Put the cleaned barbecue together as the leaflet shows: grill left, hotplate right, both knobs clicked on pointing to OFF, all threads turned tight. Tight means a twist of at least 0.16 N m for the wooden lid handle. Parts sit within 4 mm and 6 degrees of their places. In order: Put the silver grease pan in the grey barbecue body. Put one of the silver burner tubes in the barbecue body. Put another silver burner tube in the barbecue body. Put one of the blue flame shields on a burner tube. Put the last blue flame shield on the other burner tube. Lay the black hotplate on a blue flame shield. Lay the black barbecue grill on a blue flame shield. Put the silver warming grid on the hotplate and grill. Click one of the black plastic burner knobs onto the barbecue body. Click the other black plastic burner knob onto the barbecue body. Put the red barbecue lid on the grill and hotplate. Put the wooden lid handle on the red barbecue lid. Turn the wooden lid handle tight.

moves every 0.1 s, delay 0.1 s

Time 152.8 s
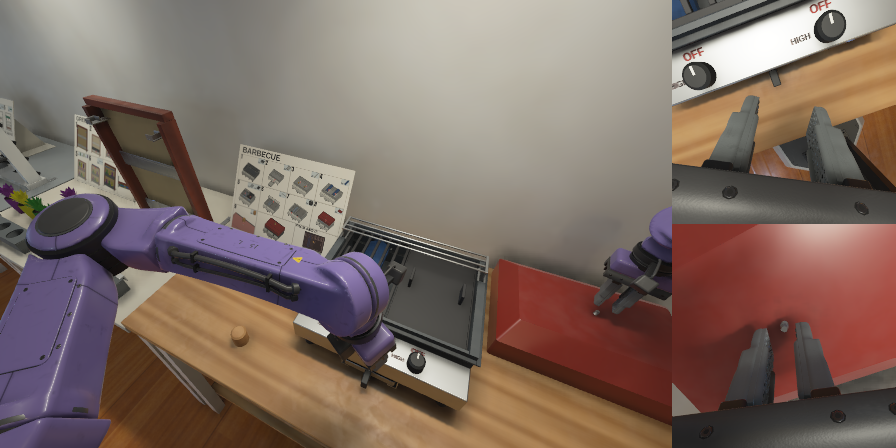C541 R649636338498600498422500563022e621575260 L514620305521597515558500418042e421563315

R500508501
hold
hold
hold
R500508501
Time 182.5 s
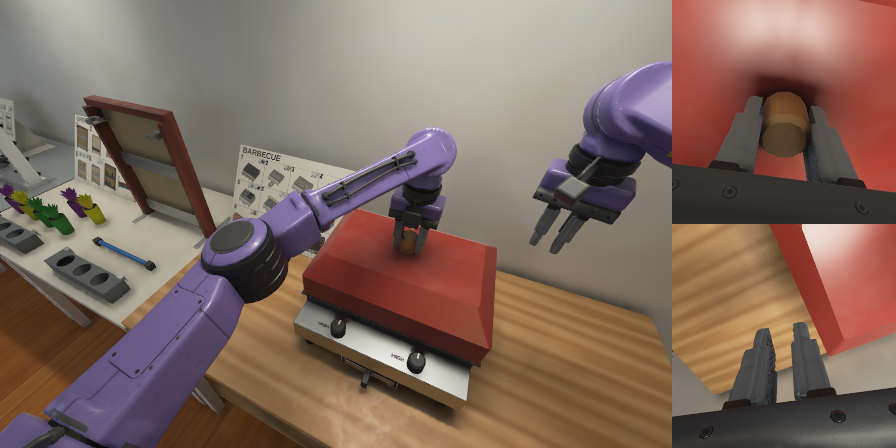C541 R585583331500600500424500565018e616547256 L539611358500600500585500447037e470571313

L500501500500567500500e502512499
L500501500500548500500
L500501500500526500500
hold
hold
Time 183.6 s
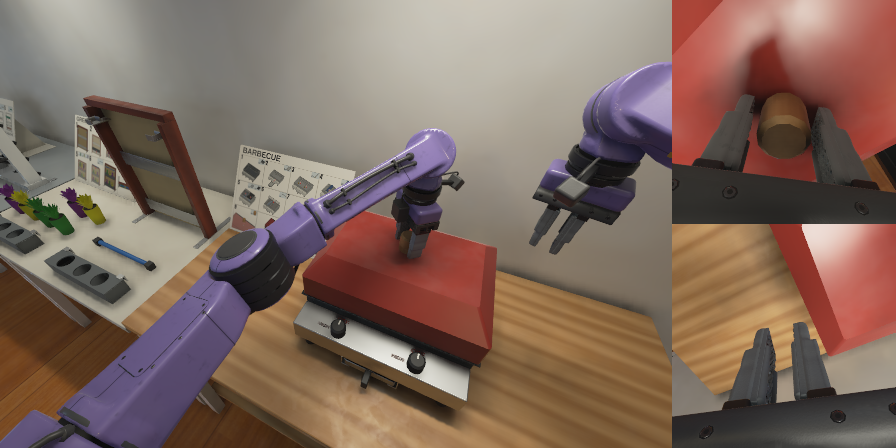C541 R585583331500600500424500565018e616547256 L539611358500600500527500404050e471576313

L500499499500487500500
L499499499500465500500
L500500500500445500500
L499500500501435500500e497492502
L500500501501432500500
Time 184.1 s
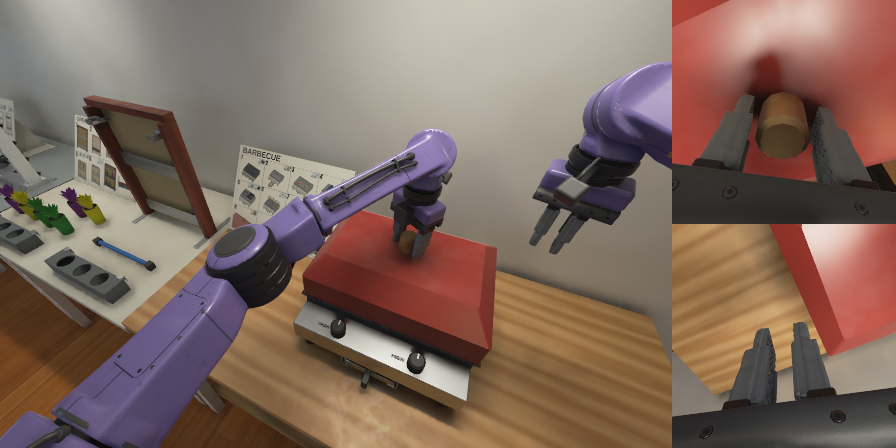C541 R585583331500600500424500565018e616547256 L539611358500600500563500423050e471574313

L500500500500431500500
L500500500500430499500e498491501
L499499500500430499500
L499500499500430500500
L499499500500430500500e498490499
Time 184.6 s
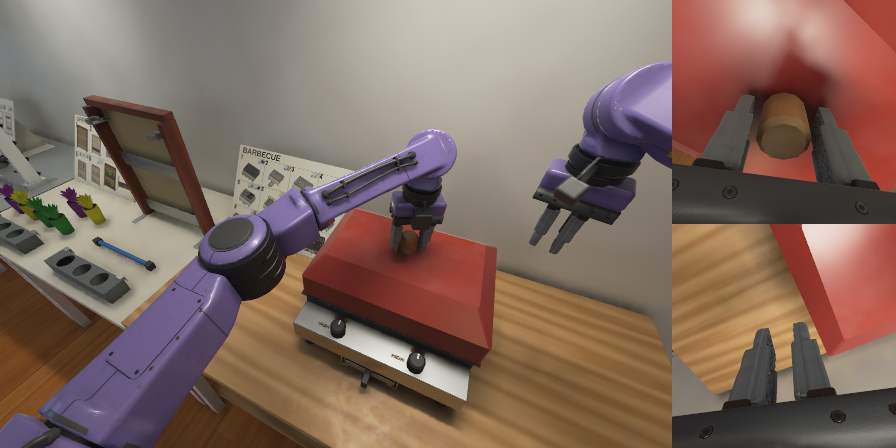C541 R585583331500600500424500565018e616547256 L539611358500600500599500513050e469570313

L500500500500430500500
L500500500500431500500e501494499
L500500500500431500500
L500500500500431500500
L500499500500430500500
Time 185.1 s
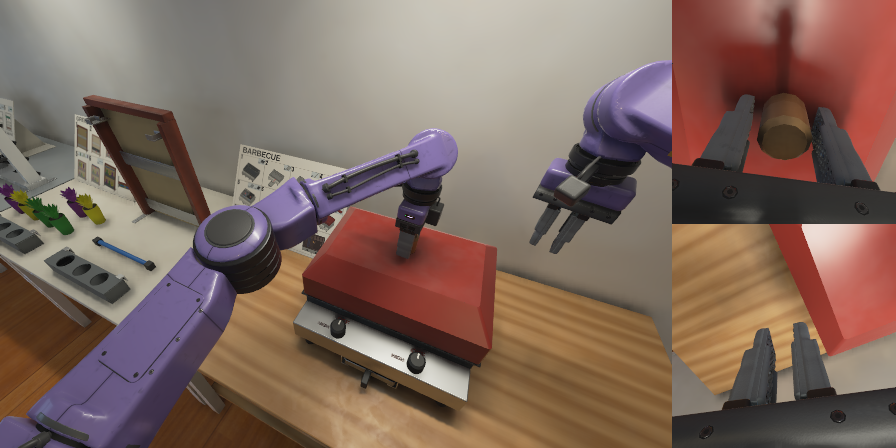C541 R585583331500600500424500565018e616547256 L539611358500600500540500591050e469566312

L500499500500430500500e500491497
L500499500500430500500
L499500499500431500500
L499500500500431500500
L499500500500431499500e500490498
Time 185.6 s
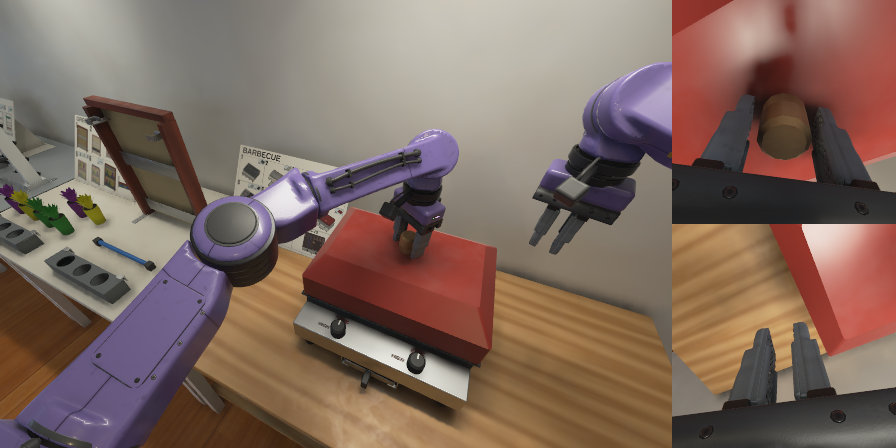C541 R585583331500600500424500565018e616547256 L539611358500600500443500582050e470562311

L500500500500430499500
L500500500500430499500
L500499500500430500500e503492496
L500499500500431500500
L500499500500431500500
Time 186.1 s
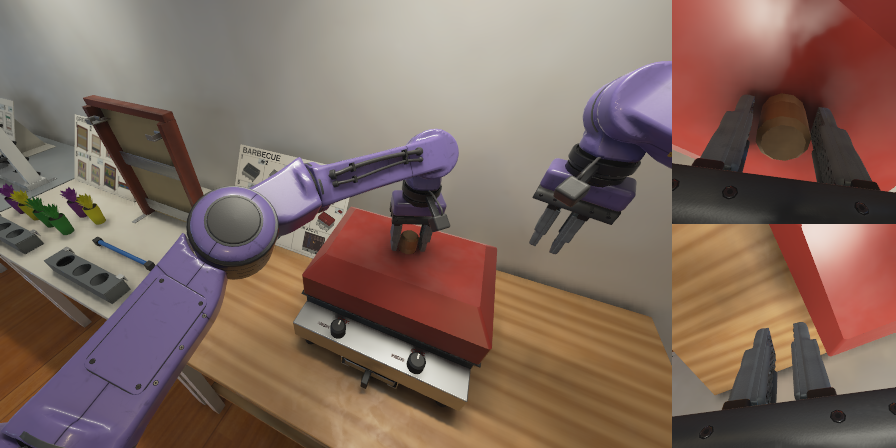C541 R585583331500600500424500565018e616547256 L539611358500600500400500504050e470557310

L500500500500431500500
L500499500500442500500
L500499501500464500500
L500498501
hold
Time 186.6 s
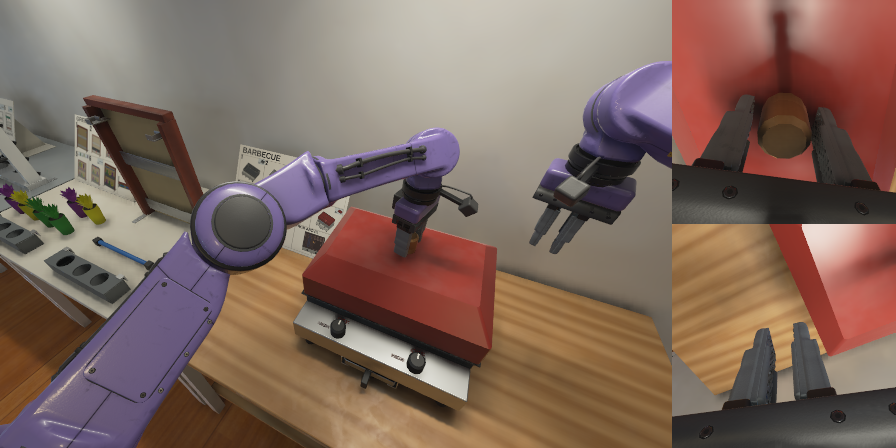C541 R585583331500600500424500565018e616547256 L539611358500600500436500423050e472553307

hold
hold
L500500500500500500460
L500500500500500500460
L500500500500500500460
L500500500500500500490
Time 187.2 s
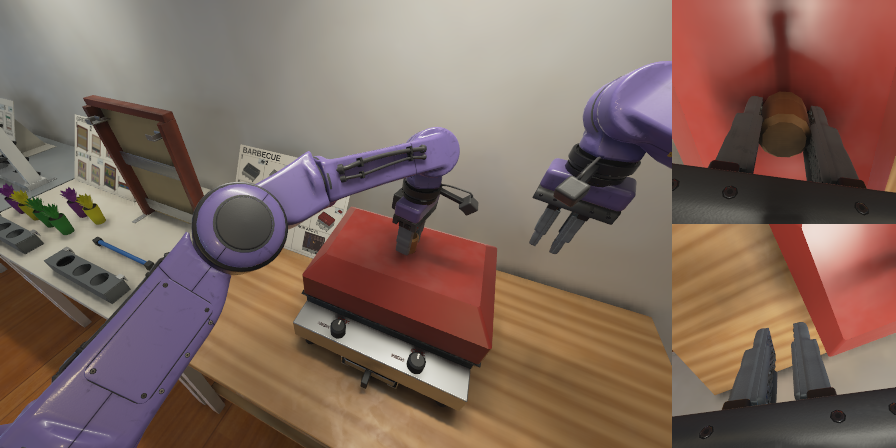C541 R585583331500600500424500565018e616547256 L539611358500600500437500422037e473553307

L500500500500504500490e498503502
L500501501500511500490
L500501501500526500500
L500501501500544500500
L500501501500559500500e495508505
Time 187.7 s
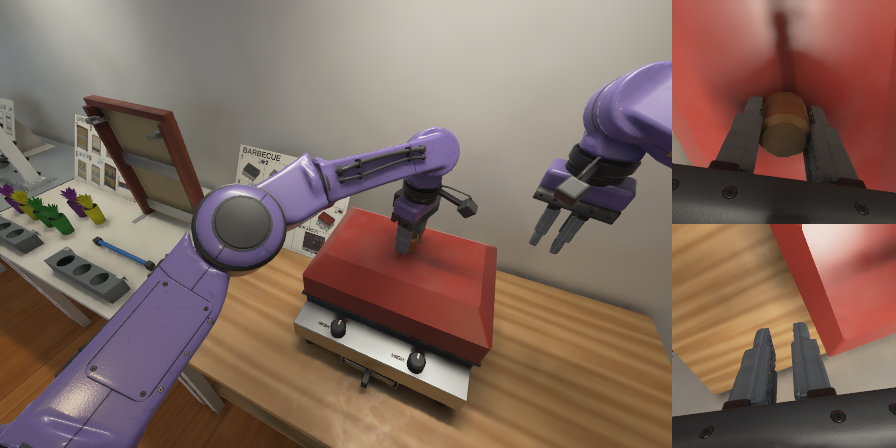C541 R585583331500600500424500565018e616547256 L539611359500600500424500435037e472554308

L500501501500566500500
L500501501500569500500
L500501501500569500500e496511505
L499501501500569500500
L499501500500569500500
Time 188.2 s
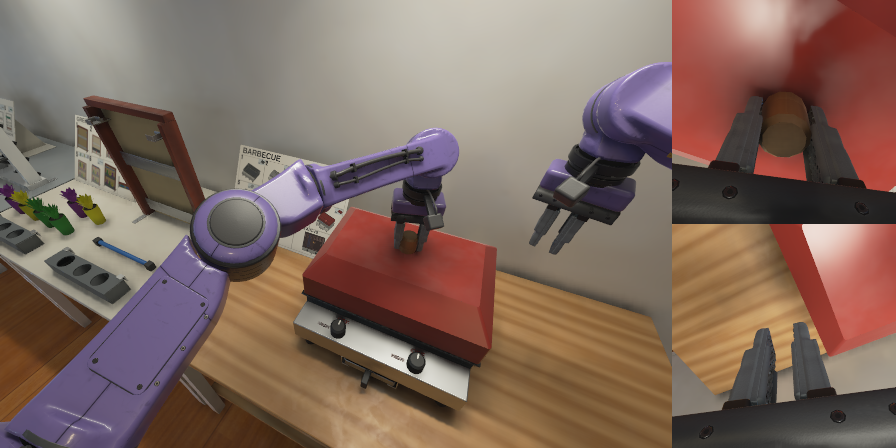C541 R585583331500600500424500565018e616547256 L539611359500600500403500525037e471558310

L499501500500570500500
L499501500500570500500e499512505
L499501501500570500500
L499501501500569500500
L499501501500569500500
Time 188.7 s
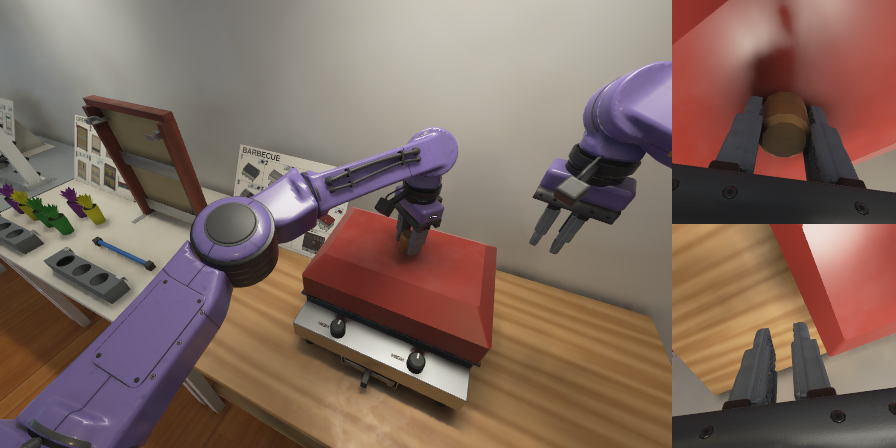C541 R585583331500600500424500565018e616547256 L539611359500600500471500596037e469562311

L499501501500570500500e500510503
L499501501500570501500
L499501501500570500500e501514503
L500500500500569500500
L500500500500569500500
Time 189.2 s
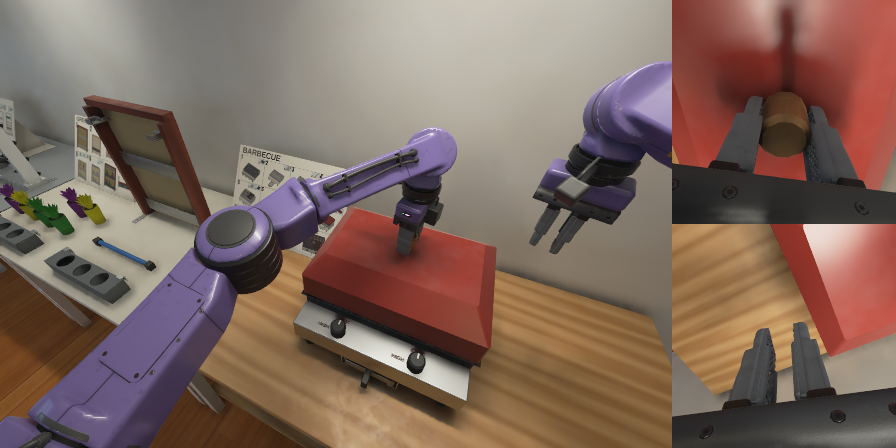C541 R585583331500600500424500565018e616547256 L539611359500600500567500574037e469566312

L500500500500570501500
L500500500500570501500e503510499
L500500500500570500500
L500500500500569500500
L500500500500569500500e503509500
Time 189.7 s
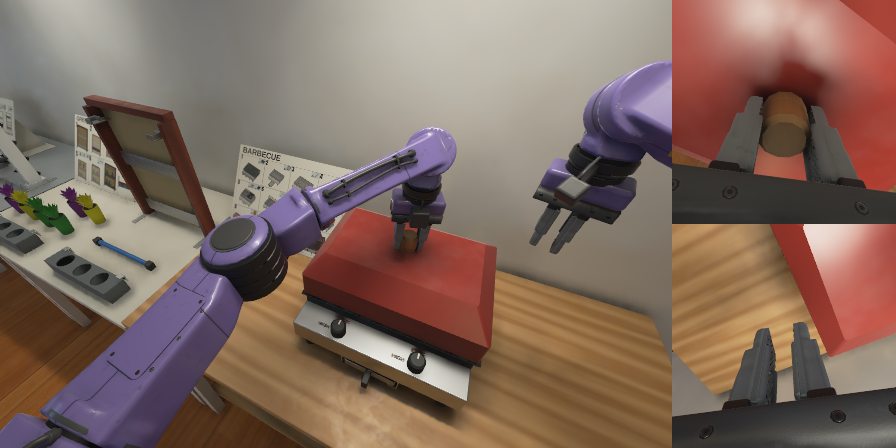C541 R585583331500600500424500565018e616547256 L539611359500600500598500482037e470570313

L500500500500570500500
L500500500500570500500e502511499
L501500500500570500500
L501500500500557500500
L501500500500535500500
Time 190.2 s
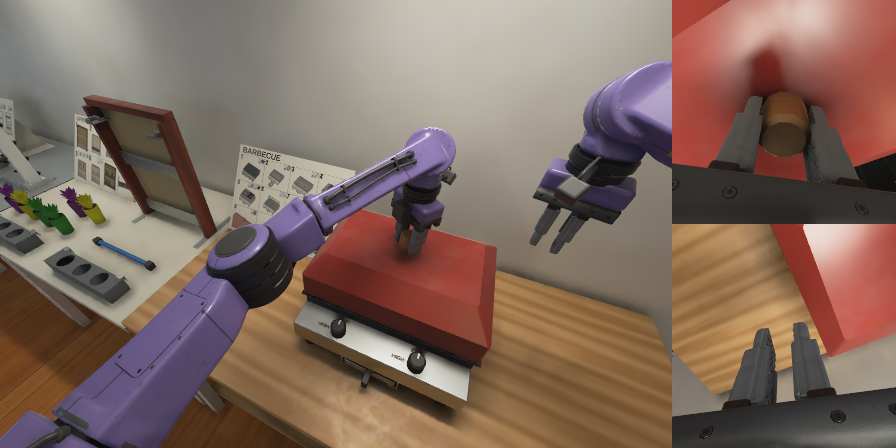C541 R585583331500600500424500565018e616547256 L539611359500600500536500407037e471574313

hold
hold
L501500499500501500500
hold
hold
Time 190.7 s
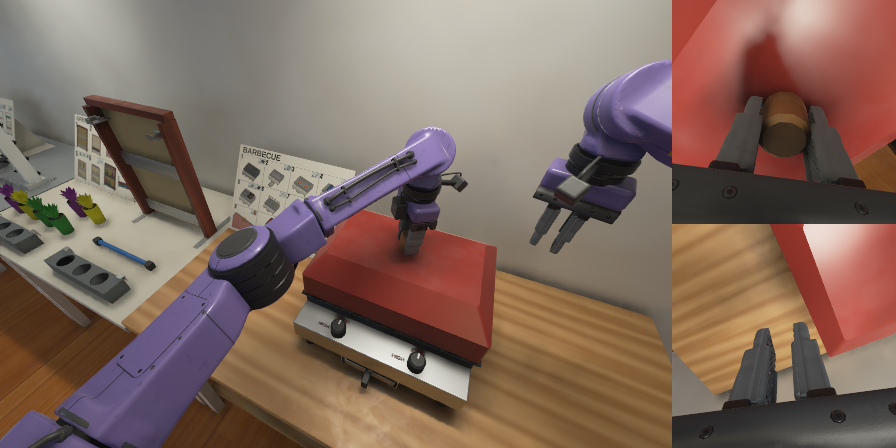C541 R585583331500600500424500565018e616547256 L539611359500600500516500401037e471574312

L501500499500500500513
hold
hold
hold
L499500501500496500500
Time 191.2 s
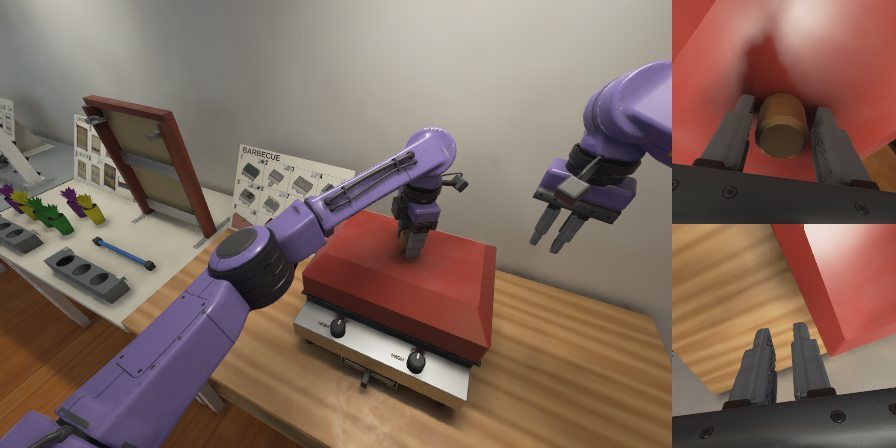C541 R585583331500600500424500565018e616547256 L539611359500600500515500401050e471574312

L499500500500476500500e498501500
L500500500501454500500
L500500500501437500500
L500499500500431500500e497492500
L500499500500429500500
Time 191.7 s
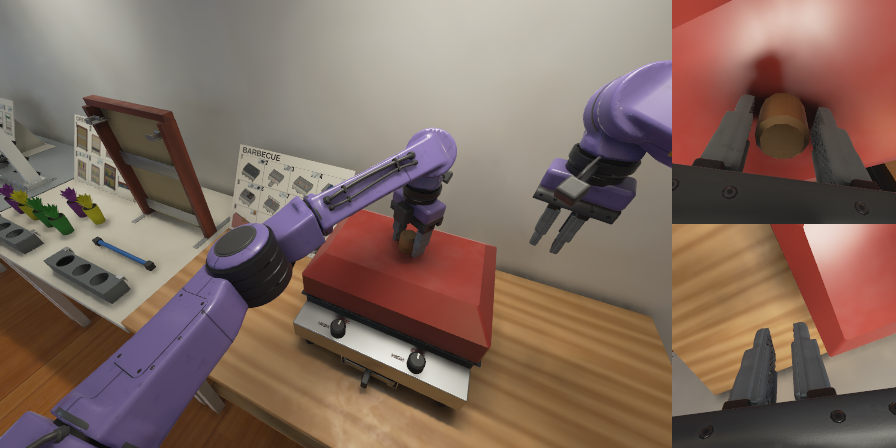C541 R585583331500600500424500565018e616547256 L539611359500600500554500416050e471574313

L500500500500429500500
L499500500500429500500e499491501
L499500500500429500500
L499499500500429499500
L500500500500429500500e500492499
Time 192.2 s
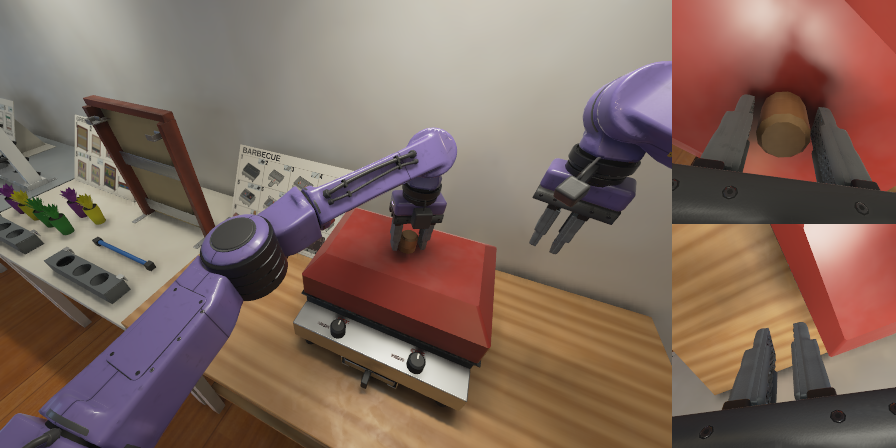C541 R585583331500600500424500565018e616547256 L539611359500600500599500515050e470570313

L500499500500429500500
L500500499500429500500
L500500500500429500500e499490498
L500500500500429500500
L500500500500429500500e501492497
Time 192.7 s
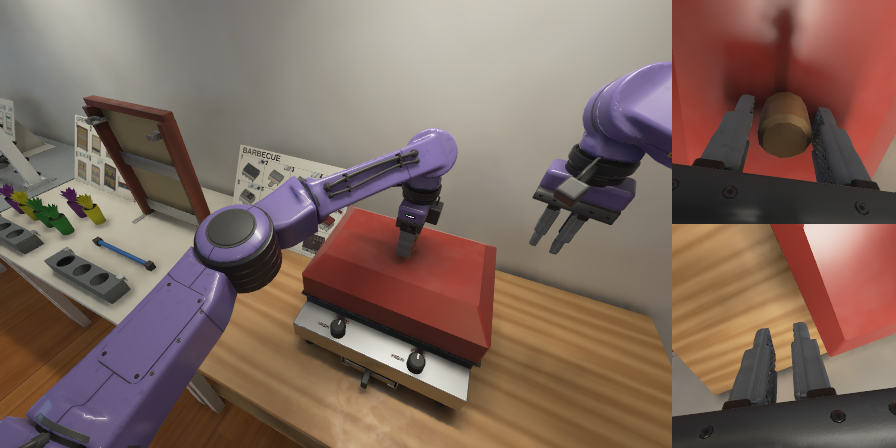C541 R585583331500600500424500565018e616547256 L539611359500600500546500589050e469565312

L500499500500428500500
L499499500500428500500
L499499500500429500500e501492498
L499499500500429500500
L500500500500429500500
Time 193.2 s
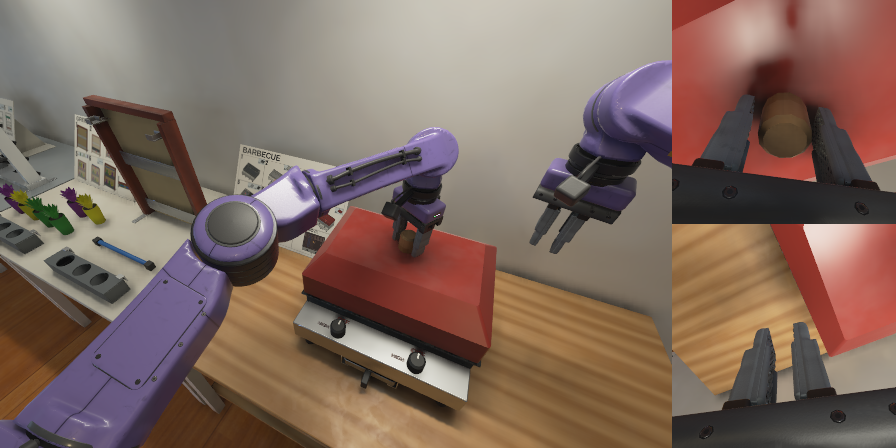C541 R585583331500600500424500565018e616547256 L539611359500600500438500578050e470561311

L500500500500429500500
L500500500500429500500e503490495
L500500500500429500500
L500500500500429499500e501492497
L499499500501429500500
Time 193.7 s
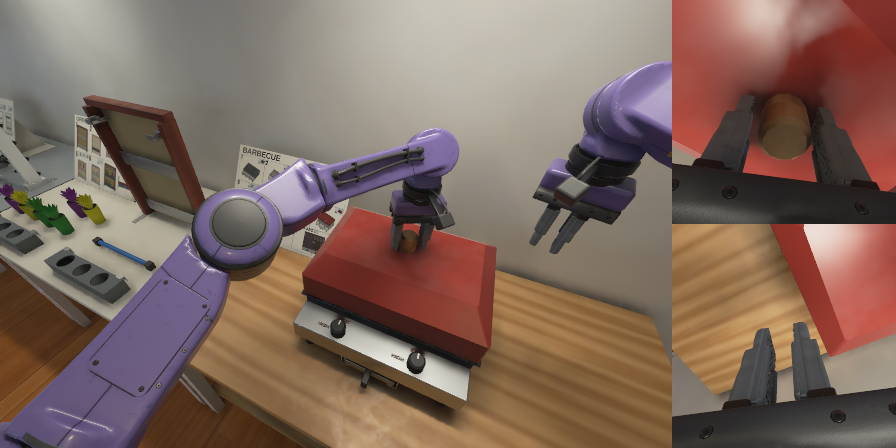C541 R585583331500600500424500565018e616547256 L539611359500600500401500485050e471557309

L499500500500433500500
L500499500500452500500
L500500500500474500500
hold
hold
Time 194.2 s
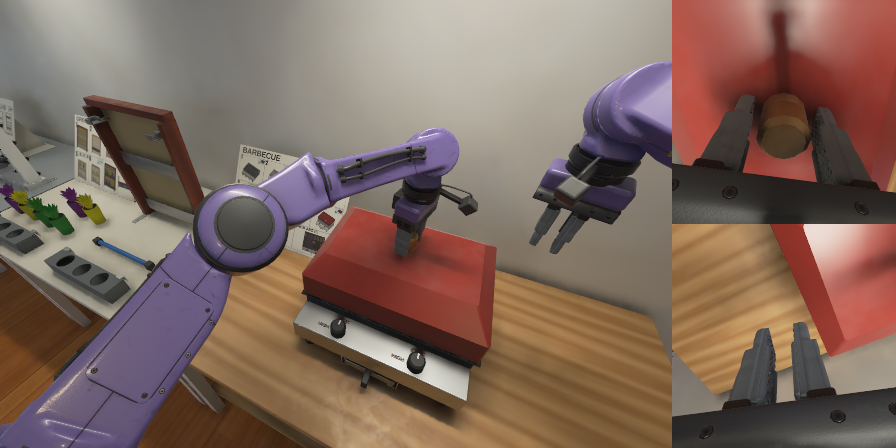C541 R585583331500600500424500565018e616547256 L539611359500600500437500423050e473554307

hold
L500499500500501500460
L500499500500500500460
L500500500500500500463
hold
L500500500500502500500
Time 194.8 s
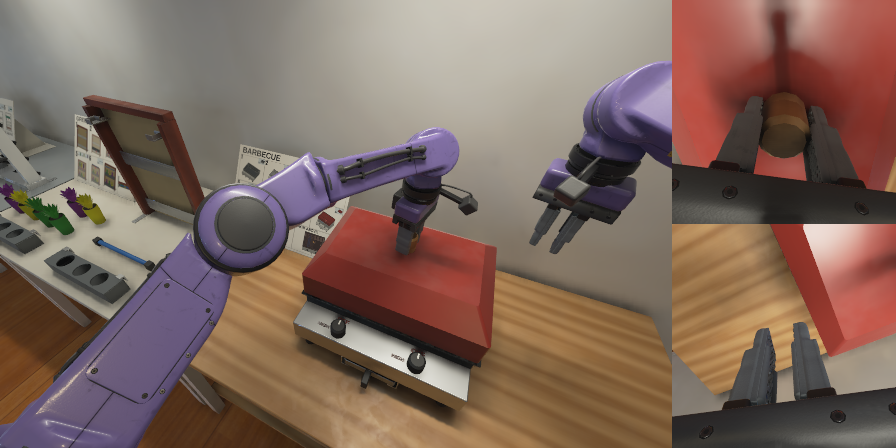C541 R585583331500600500424500565018e616547256 L539611359500600500437500422037e473554307

L500500500500508500500
L500501499500517500500e496505504
L500501499500535500500
L500501499500551500500
L500501499500563500500
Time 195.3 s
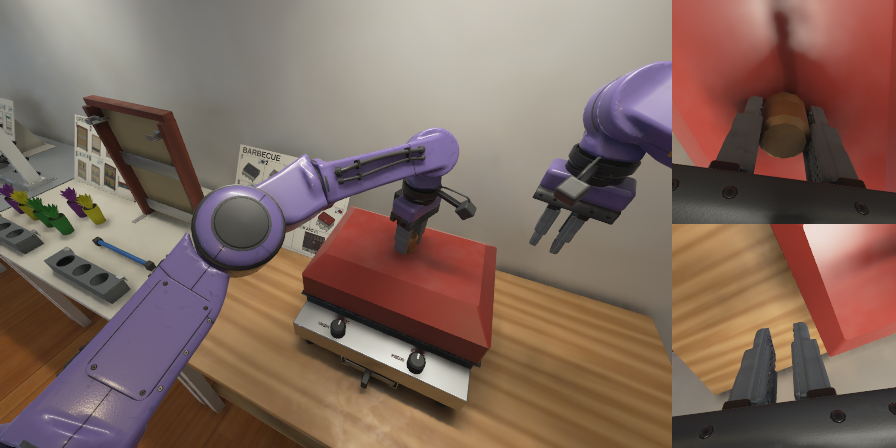C541 R585583331500600500424500565018e616547256 L539611359500600500420500440037e472555308

L500501499500568500500
L500501499500570500500e496511506
L500501499500570500500
L500501499499570500500
L500501499499570500500
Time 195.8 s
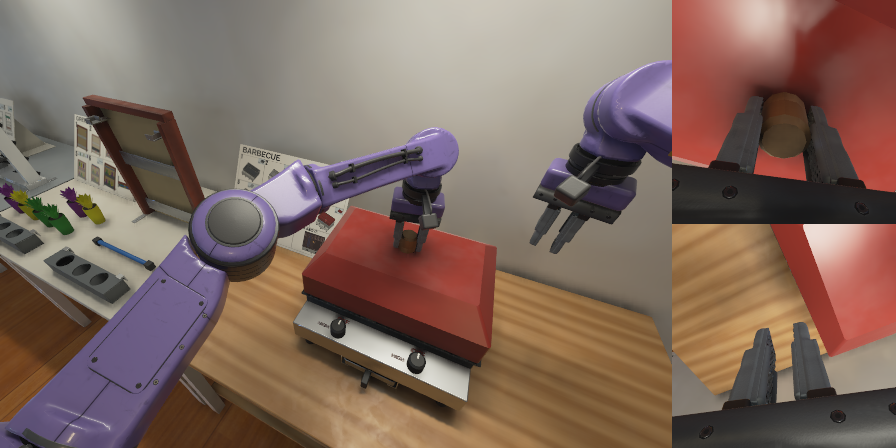C541 R585583331500600500424500565018e616547256 L539611359500600500406500534037e470558310

L500501499500570500500e498510505
L500500499500569500500
L500500499499569500500
L500500499499569500500e500513503
L500500499500569500500
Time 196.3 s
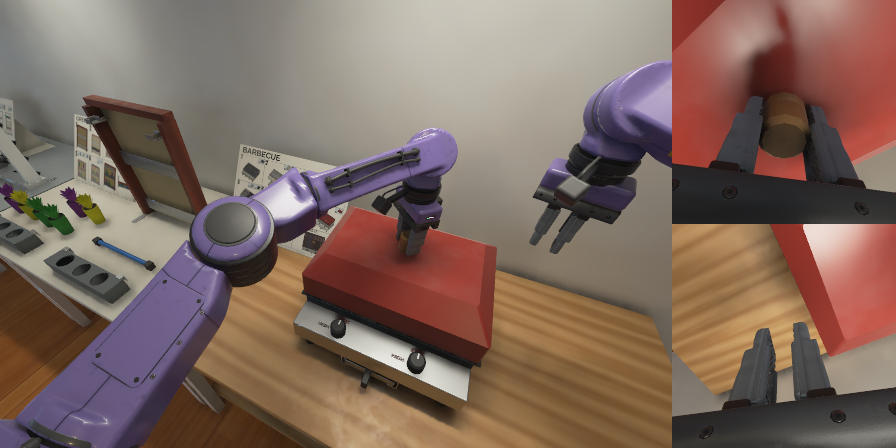C541 R585583331500600500424500565018e616547256 L539611359500600500480500598037e469562311

L500500499500569501500
L500500499500569501500
L500500499500569501500e502512501
L500500499500569501500
L500500499500570501500
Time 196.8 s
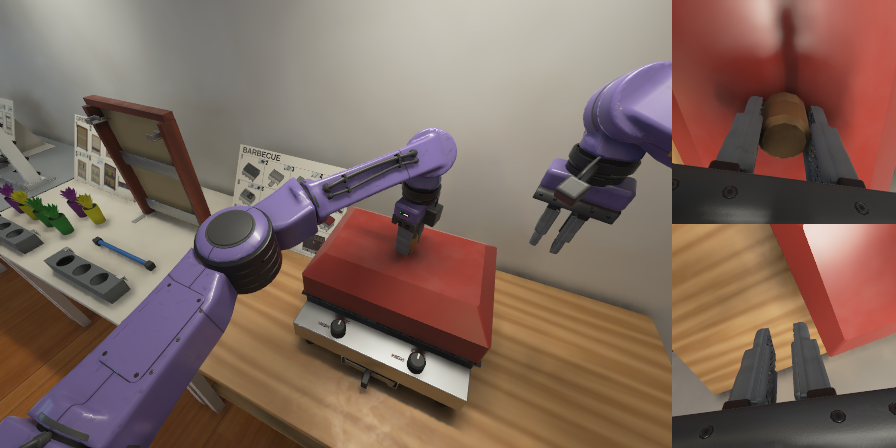C541 R585583331500600500424500565018e616547256 L539611359500600500572500569037e469566312

L500500499500570500500
L500500500500569500500e504511501
L500500500500569501500
L500500500500569500500
L500500499500569500500e502509500
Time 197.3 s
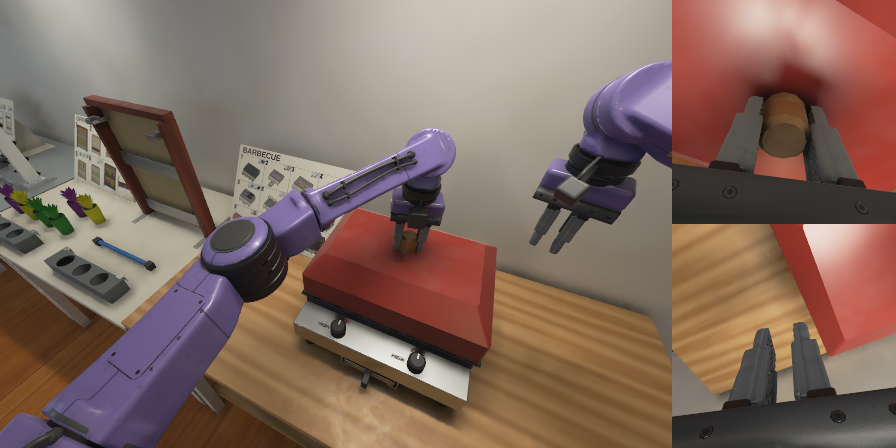C541 R585583331500600500424500565018e616547256 L539611359500600500597500474037e470571313

L500500499500569500500
L500500499500569500500e505510500
L500500499500566500500
L500500499500547500500
hold
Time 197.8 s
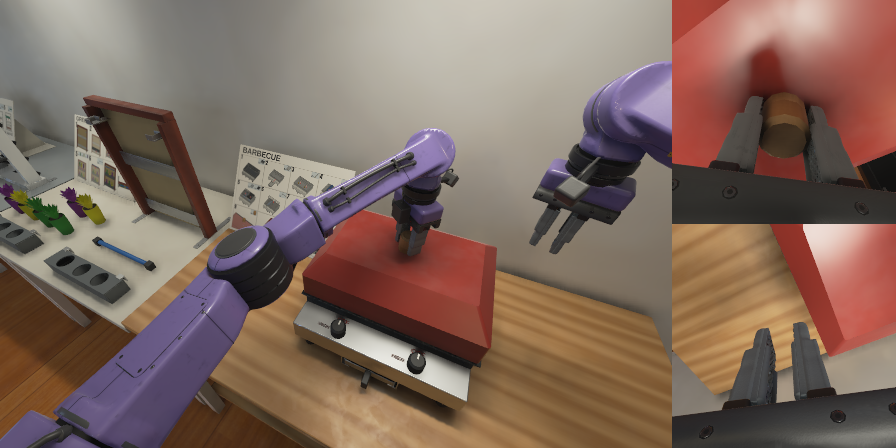C541 R585583331500600500424500565018e616547256 L539612359500600500531500405037e471575312

hold
L500500499500502500500
hold
hold
hold
L500500499500500500513
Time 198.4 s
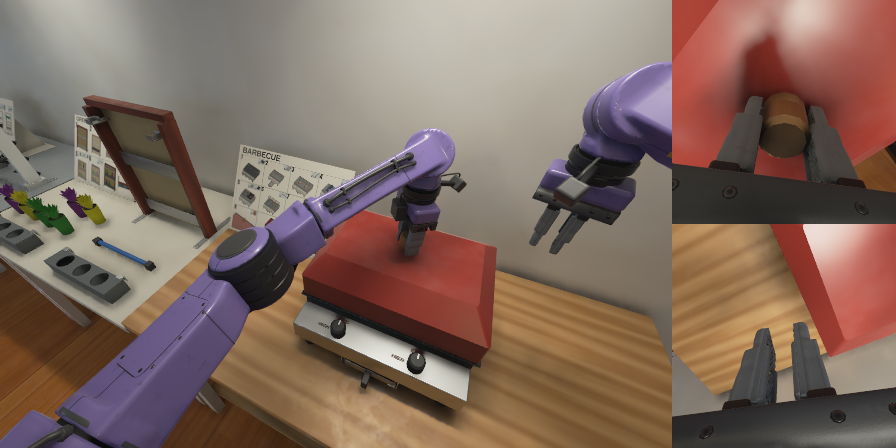C541 R585583331500600500424500565018e616547256 L539612359500600500518500402037e471575312

hold
hold
hold
L500500501500487500500
L500499501500465500500e501496500
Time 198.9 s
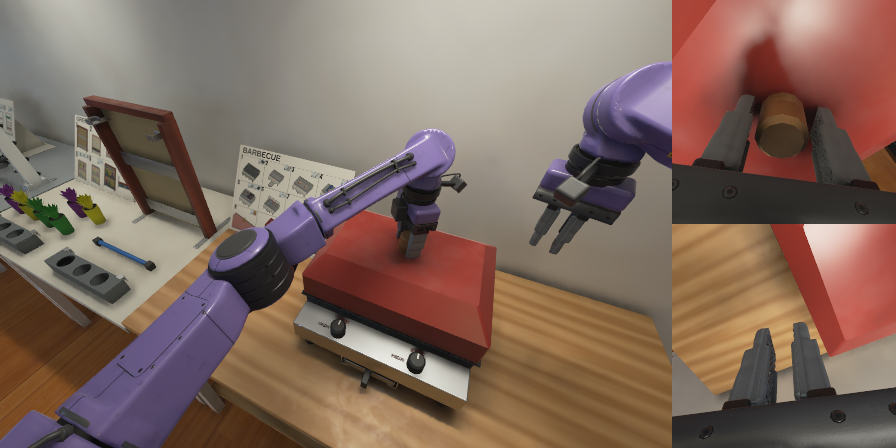C541 R585583331500600500424500565018e616547256 L539612359500600500518500402050e471575313

L500499500501444500500
L500499500501433500500
L499500500500430500500e497492501
L499500500500429500500
L499500500500429500500e499493500
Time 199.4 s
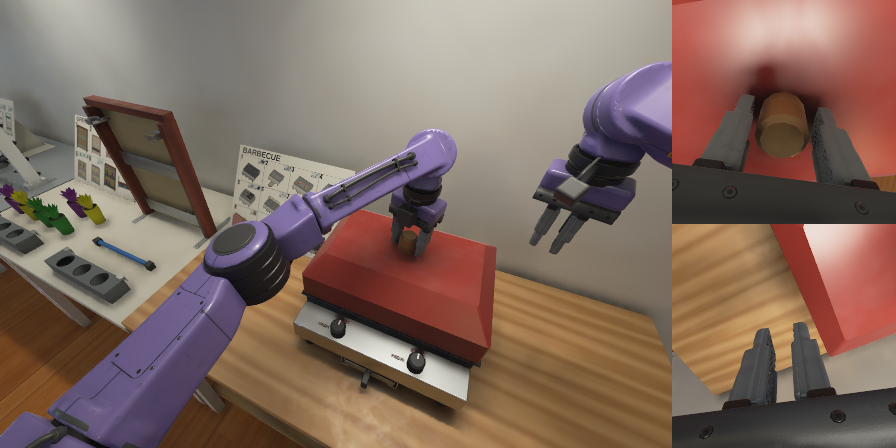C541 R585583331500600500424500565018e616547256 L539611359500600500579500439050e470572313

L500499500500429500500
L500500500500429500500
L500499500500429500500e500491499
L500500500500429500500
L500500500500429500500
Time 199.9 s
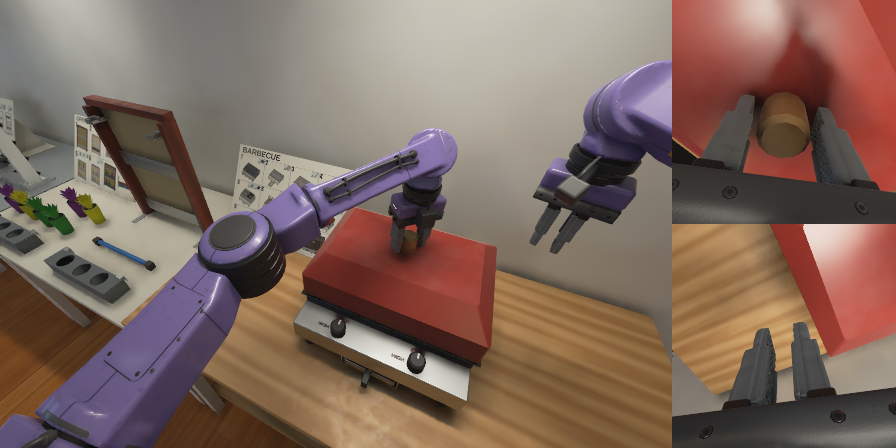C541 R585583331500600500424500565018e616547256 L539611359500600500593500538050e470568312

L499500500500429500500e499491499
L499499500500429500500
L499500500500429500500
L500499500500429500500e500492497
L500500499500429500500
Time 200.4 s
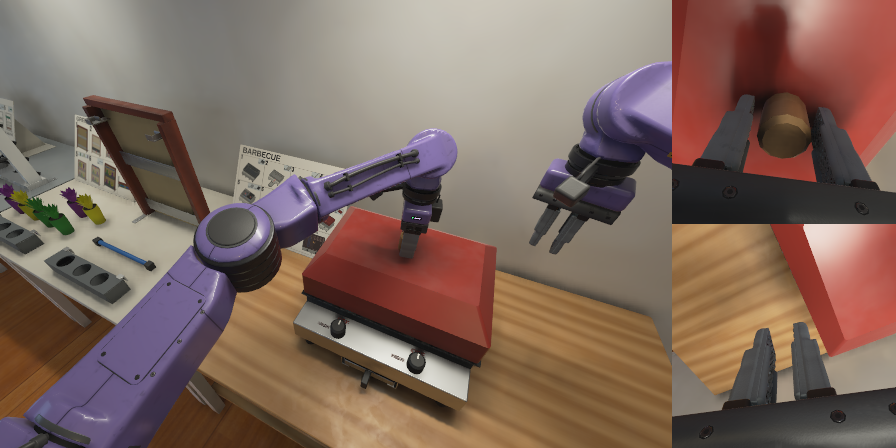C541 R585583331500600500424500565018e616547256 L539612359500600500514500599050e470564312

L500499499500429500500
L500500500500429500500
L500499500500429500500e501491496
L500500500500429499500
L500500500500429500500
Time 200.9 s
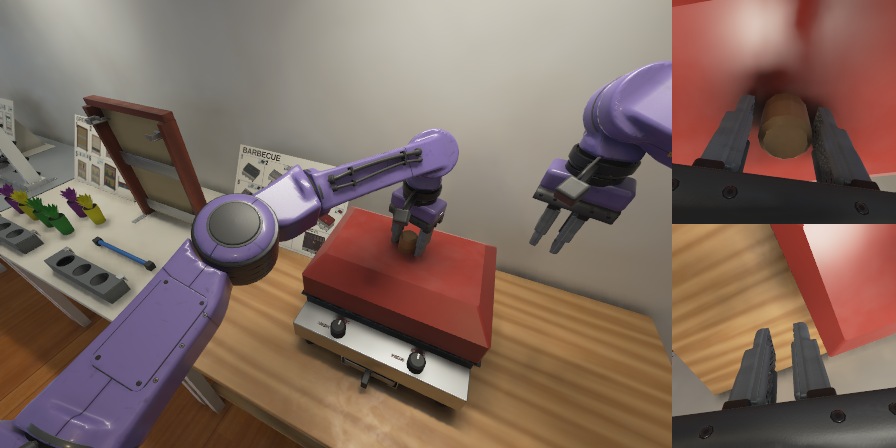C541 R585583331500600500424500565018e616547256 L539611359500600500421500562050e470560310

L499500500500429500500e502491496
L500499500500429500500
L500499500500429500500
L500499500501429500500e503491495
L499500500500441500500
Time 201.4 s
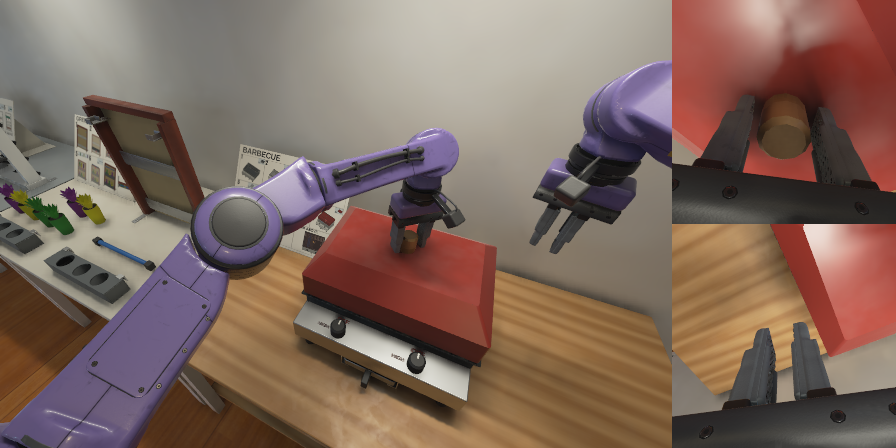C541 R585583331500600500424500565018e616547256 L539611359500600500407500463050e472556309

L500500500500463500500
hold
hold
hold
hold
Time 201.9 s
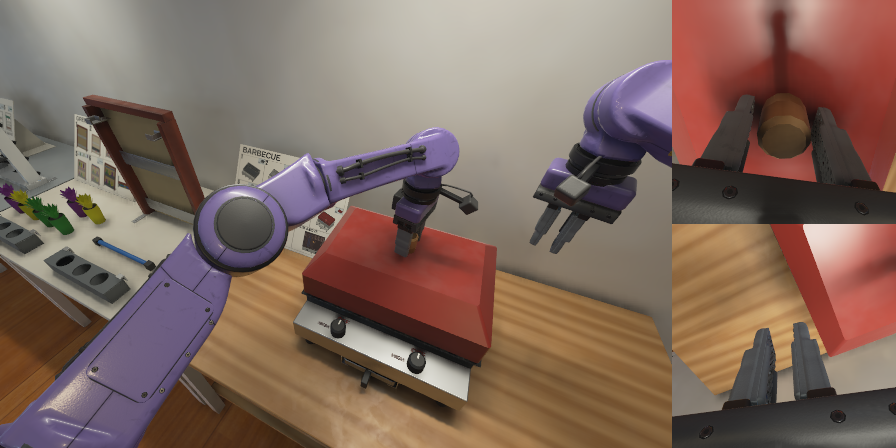C541 R585583331500600500424500565018e616547256 L539611359500600500439500421050e473554307

L499500500500500500460
L499500500500500500460
L499500500500500500460
L500500500500500500490
L500500500500504500490
L500501500500511500490
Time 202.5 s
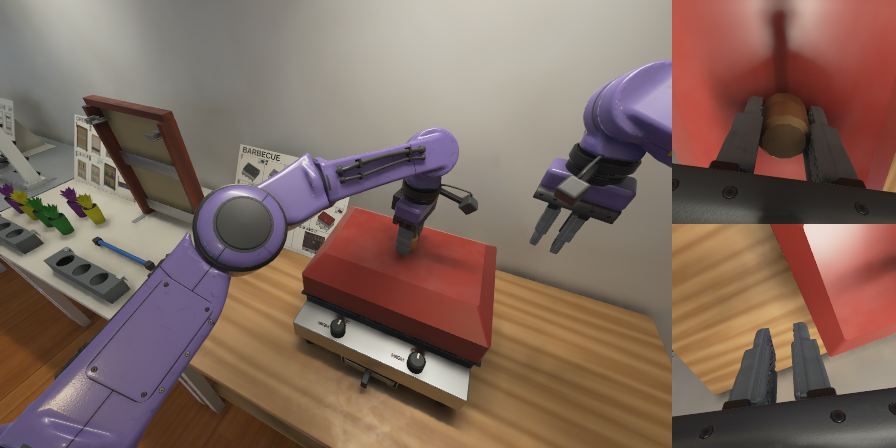C541 R585583331500600500424500565018e616547256 L539611359500600500439500421037e472554308

L500501500500526500500
L500501500500544500500
L500501500500559500500e495507505
L500501500500566500500
L500501500500569500500
